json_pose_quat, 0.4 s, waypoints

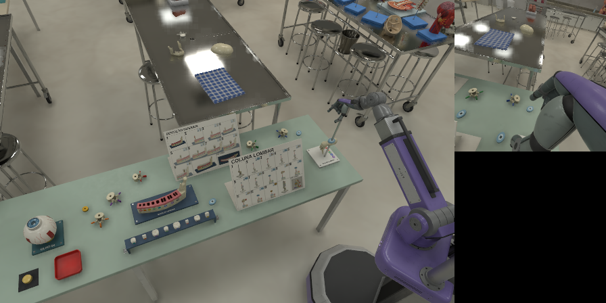R 610 -291 381, 28 35 -90, 75 -66 -2, 40, tips 15 7 122, 16 88 122, 6 36 87, -9 32 78, -18 33 70. Base. Camera 419 947 1390, 36 -53 -76, -81 -59 3
{"arm": {"position": [0.610, -0.291, 0.381], "rotation": [0.103, -0.887, -0.401, -0.203], "gripper": 0.040, "thumb": [0.015, 0.007, 0.122], "index": [0.016, 0.088, 0.122], "middle": [0.006, 0.036, 0.087], "ring": [-0.009, 0.032, 0.078], "little": [-0.018, 0.033, 0.070]}, "base": [0.000, 0.000, 0.000]}

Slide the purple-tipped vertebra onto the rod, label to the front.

{"arm": {"position": [0.703, -0.156, 0.338], "rotation": [0.078, -0.926, -0.296, -0.221], "index": [0.016, 0.088, 0.123], "middle": [0.006, 0.037, 0.086], "little": [-0.018, 0.032, 0.070]}}
